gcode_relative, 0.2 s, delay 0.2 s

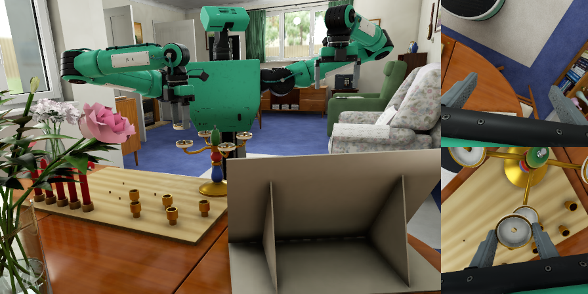R 477 -98 250, 0 0 -100, 72 69 0, 53. L 352 406 344, 0 0 -100, 0 100 0, 110. Base. Camera 1427 134 427, -96 -11 -26, -10 99 -5

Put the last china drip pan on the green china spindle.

T1 G91 G1 X-2.0 Y24.1 Z4.8 A0.1 B0.0 C-0.7 S40.3
T2 G91 G1 X0.0 Y0.3 Z-0.2
